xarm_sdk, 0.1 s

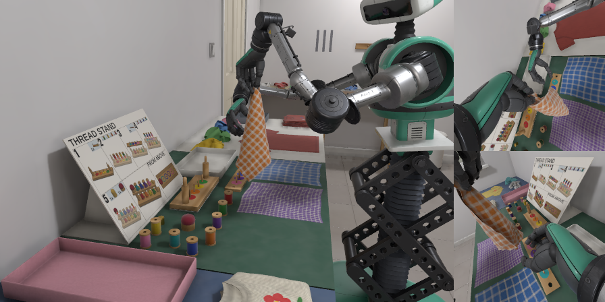R 544 42 185, -59 46 -66, 68 73 -10, 29, tips 15 25 124, 21 69 126, 4 70 125, -13 70 122, -27 72 109. L 504 137 340, -9 10 -99, -70 70 14, 0, tips 17 -47 124, 22 -56 127, 4 -46 125, -13 -47 122, -27 -49 109. Base. Camera 331 1307 496, 21 -93 -30, -97 -22 1
right.set_servo_cartesian([543.8, 42.3, 184.6, -171.6, -47.8, 131.0])
right.set_gripper_position(259)
right.move_thumb(15.0, 25.2, 124.1)
right.move_index(21.0, 69.3, 125.6)
right.move_middle(3.9, 69.5, 125.2)
right.move_ring(-12.7, 69.7, 121.9)
right.move_little(-27.5, 71.9, 109.4)
left.set_servo_cartesian([504.3, 137.0, 340.0, 172.2, 0.3, -135.1])
left.set_gripper_position(0)
left.move_thumb(17.0, -46.7, 123.5)
left.move_index(21.8, -55.8, 126.7)
left.move_middle(3.5, -46.3, 125.2)
left.move_ring(-13.0, -47.2, 122.0)
left.move_little(-27.2, -48.7, 108.7)
base.move(0.0, 0.0, 0.0)

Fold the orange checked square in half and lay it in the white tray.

right.set_servo_cartesian([540.4, 51.1, 185.1, -171.9, -47.3, 134.2])
right.set_gripper_position(263)
right.move_thumb(14.9, 24.6, 124.1)
right.move_index(21.1, 69.7, 125.7)
right.move_middle(4.1, 69.9, 125.2)
right.move_ring(-12.7, 70.2, 121.9)
right.move_little(-27.8, 71.6, 109.4)
left.set_servo_cartesian([504.1, 136.7, 340.1, 172.2, 0.2, -135.1])
left.move_thumb(16.6, -60.8, 117.4)
left.move_index(20.2, -42.7, 121.8)
left.move_middle(4.8, -41.4, 122.4)
left.move_little(-27.1, -48.8, 108.7)
base.move(0.0, -0.3, 0.0)
